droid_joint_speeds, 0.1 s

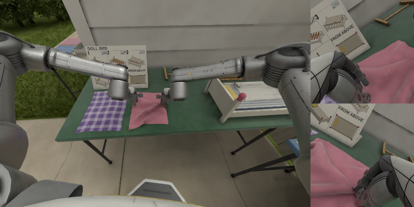R joints 89 39 -95 101 -132 53 -85, 611 8 44, 1 16 -99, 99 16 3, 0, tips 18 49 132, 25 58 135, 6 55 134, -11 51 131. L joints 87 62 -96 118 -134 64 -78, 577 182 65, 4 -7 -100, -99 -15 -3, 14, tips 16 -36 134, 25 -66 135, 6 -66 135, -11 -66 131. Torso joints 632. Base. Head 6 48. Camera 134 9 569, 66 7 -75, 11 -99 0

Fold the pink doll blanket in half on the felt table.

[0.00, 0.00, 0.00, 0.00, 0.00, 0.00, 0.00, 1.00, 0.000, 0.000, 0.000, 0.000, 0.000, 0.000, 0.000, 0.000, 0.000, 0.000, 0.000, 0.000, -0.02, -0.04, 0.00, -0.07, -0.01, -0.02, -0.01, 0.68, -0.008, 0.034, 0.000, 0.000, -0.038, 0.000, 0.000, -0.038, 0.000, 0.000, -0.035, 0.000, 0.000, 0.000, 0.000, 0.00, 0.00, 0.00]
